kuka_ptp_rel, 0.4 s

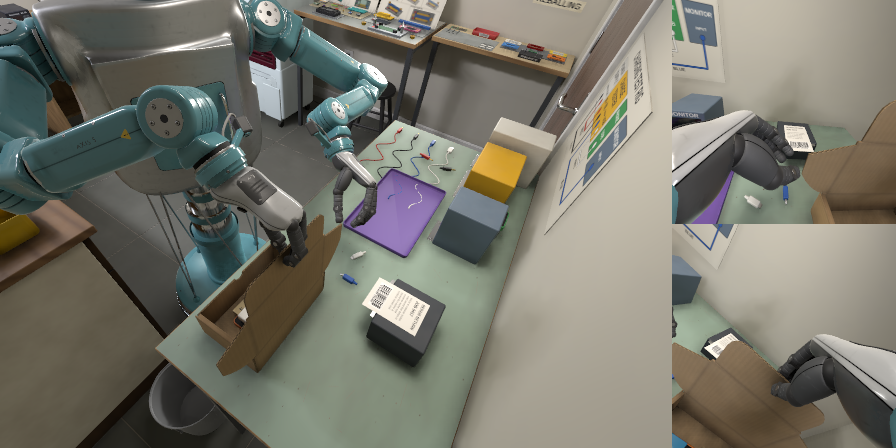R joints 86 12 -63 81 47 -75 37, 617 9 263, 15 7 -99, 90 41 17, 0, tips 16 41 124, 21 53 125, 5 53 125. L joints 48 54 -53 126 16 -67 123, 539 182 167, 48 -60 -65, -78 -63 0, 16, tips 15 -31 124, 21 -62 126, 4 -62 125. Torso joints 328. Base. Camera 876 -109 644, -53 41 -74, 55 83 7

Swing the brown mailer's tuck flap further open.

R: PTP_REL {A1 -0.57, A2 7.54, A3 -7.32, A4 12.48, A5 -8.51, A6 8.87, A7 12.18}
R: SET_thumb({thumb_x 0.2, thumb_y 1.0, thumb_z -0.4})
R: SET_index({index_x -0.9, index_y -1.2, index_z -0.1})
R: SET_middle({middle_x 0.1, middle_y -1.2, middle_z -0.4})
L: PTP_REL {A1 0.61, A2 0.28, A3 -1.00, A4 -0.11, A5 -0.16, A6 0.28, A7 0.66}
L: GRIP(16.3)
SET_torso({t1 1.1})
